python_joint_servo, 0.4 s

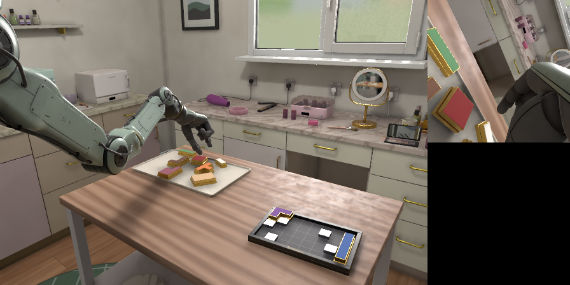R joints -5 40 69 -30 -71 0, 829 -70 85, 1 -46 -89, 100 -8 5, 37, tips 19 17 148, 20 94 150, 8 52 89, -13 49 80. Torso joints 637. Base. Camera -239 -572 520, 86 37 -33, 39 -92 -3
arm.servo_j([-0.086, 0.697, 1.203, -0.526, -1.248, 0.002])
arm.gripper.move(0.037)
arm.move_thumb(0.019, 0.017, 0.148)
arm.move_index(0.020, 0.094, 0.150)
arm.move_middle(0.008, 0.052, 0.089)
arm.move_ring(-0.013, 0.049, 0.080)
torso.move(0.637)
base.move(0.000, 0.000, 0.000)

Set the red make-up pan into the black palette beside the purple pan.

arm.servo_j([-0.115, 0.752, 1.070, -0.529, -1.190, -0.035])
arm.move_index(0.019, 0.094, 0.150)
